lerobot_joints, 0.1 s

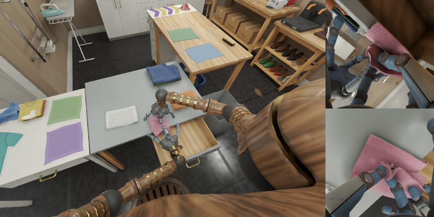R joints 54 48 -103 94 48 -79 -121, 608 -181 842, 2 7 -100, -98 21 -1, 4, tips 0 4 177, 115 0 177, 0 28 177, -116 0 177. L joints -1 9 -81 73 -66 -75 102, 507 -181 833, 95 0 -30, -30 0 -95, 2, tips 0 8 179, 116 0 177, -1 -14 181, -122 0 175. Torso joints 533. Base. Head -20 56. Camera 102 -27 1766, 52 -19 -83, -34 -94 0
{"right_j1.pos": 54.1, "right_j2.pos": 47.8, "right_j3.pos": -103.1, "right_j4.pos": 94.0, "right_j5.pos": 48.4, "right_j6.pos": -79.1, "right_j7.pos": -120.6, "right_grip.pos": 2, "right_thumb_x.pos": 0.0, "right_thumb_y.pos": 4.2, "right_thumb_z.pos": 176.8, "right_index_x.pos": 115.5, "right_index_y.pos": 0.2, "right_index_z.pos": 177.0, "right_middle_x.pos": -0.4, "right_middle_y.pos": 27.9, "right_middle_z.pos": 176.9, "right_ring_x.pos": -115.6, "right_ring_y.pos": 0.0, "right_ring_z.pos": 177.5, "left_j1.pos": -0.8, "left_j2.pos": 9.1, "left_j3.pos": -81.1, "left_j4.pos": 72.8, "left_j5.pos": -66.1, "left_j6.pos": -75.4, "left_j7.pos": 101.9, "left_grip.pos": 1, "left_thumb_x.pos": 0.0, "left_thumb_y.pos": 7.6, "left_thumb_z.pos": 179.4, "left_index_x.pos": 115.7, "left_index_y.pos": 0.1, "left_index_z.pos": 177.3, "left_middle_x.pos": -0.9, "left_middle_y.pos": -13.7, "left_middle_z.pos": 180.8, "left_ring_x.pos": -122.5, "left_ring_y.pos": 0.0, "left_ring_z.pos": 175.0, "t1.pos": 533.3, "forward.pos": 0.0, "left.pos": 0.0, "turn_left.pos": 0.0, "pan.pos": -19.9, "tilt.pos": 56.0}

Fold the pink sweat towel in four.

{"right_j1.pos": 54.5, "right_j2.pos": 48.0, "right_j3.pos": -103.0, "right_j4.pos": 94.2, "right_j5.pos": 48.6, "right_j6.pos": -79.2, "right_j7.pos": -121.0, "right_grip.pos": 0, "right_thumb_x.pos": 0.0, "right_thumb_y.pos": 15.0, "right_thumb_z.pos": 170.0, "right_index_x.pos": 114.9, "right_index_y.pos": 0.2, "right_index_z.pos": 176.7, "right_middle_x.pos": -0.2, "right_middle_y.pos": 9.8, "right_middle_z.pos": 167.9, "right_ring_x.pos": -115.5, "right_ring_y.pos": 0.0, "right_ring_z.pos": 177.6, "left_j1.pos": -3.3, "left_j2.pos": 10.3, "left_j3.pos": -80.2, "left_j4.pos": 72.5, "left_j5.pos": -64.6, "left_j6.pos": -76.5, "left_j7.pos": 102.2, "left_grip.pos": 0, "left_thumb_x.pos": 0.0, "left_thumb_y.pos": -25.4, "left_thumb_z.pos": 153.3, "left_index_x.pos": 115.4, "left_index_y.pos": 0.1, "left_index_z.pos": 177.5, "left_middle_x.pos": 0.3, "left_middle_y.pos": 37.1, "left_middle_z.pos": 137.7, "left_ring_x.pos": -128.7, "left_ring_y.pos": 0.0, "left_ring_z.pos": 170.8, "t1.pos": 533.3, "forward.pos": 0.0, "left.pos": 0.0, "turn_left.pos": 0.0, "pan.pos": -19.8, "tilt.pos": 56.0}
